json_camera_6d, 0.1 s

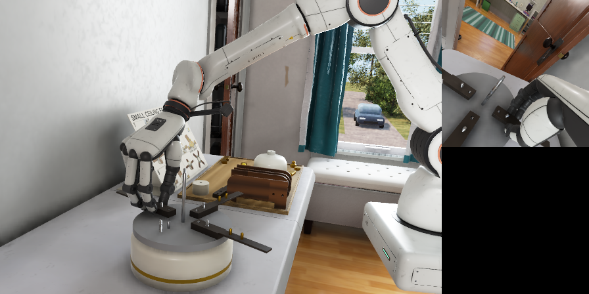R -143 118 848, -6 97 22, -60 14 -78, 20, tips 23 45 177, 34 85 178, 9 85 177, -15 61 79, -31 60 72. Base. Camera 432, 5 -97 -23
{"arm": {"position": [-0.143, 0.118, 0.848], "rotation": [0.795, 0.176, -0.581, -0.604, 0.138, -0.785], "gripper": 0.020, "thumb": [0.023, 0.045, 0.177], "index": [0.034, 0.085, 0.178], "middle": [0.009, 0.085, 0.177], "ring": [-0.015, 0.061, 0.079], "little": [-0.031, 0.060, 0.072]}, "base": [0.000, 0.000, 0.000]}

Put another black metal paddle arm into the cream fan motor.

{"arm": {"position": [-0.142, 0.120, 0.848], "rotation": [0.795, 0.177, -0.581, -0.604, 0.138, -0.785], "gripper": 0.004, "thumb": [0.024, 0.059, 0.173], "index": [0.033, 0.078, 0.176], "middle": [0.008, 0.079, 0.175], "ring": [-0.014, 0.061, 0.079], "little": [-0.031, 0.060, 0.072]}, "base": [0.000, 0.000, 0.000]}
